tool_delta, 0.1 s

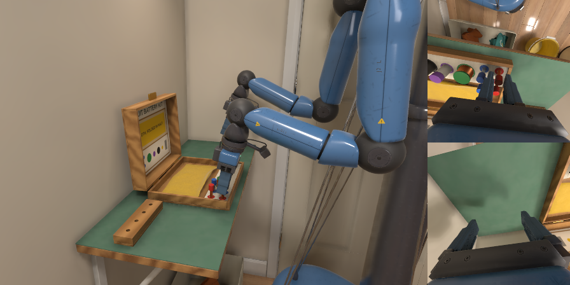R 58 318 1150, -33 94 8, -24 0 -97, 94. L 29 370 709, -19 98 5, -24 0 -97, 23. Base. Camera 430, 0 31 95, 100 -1 0

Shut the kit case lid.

R500500500 L500500499500500500506 B500500500
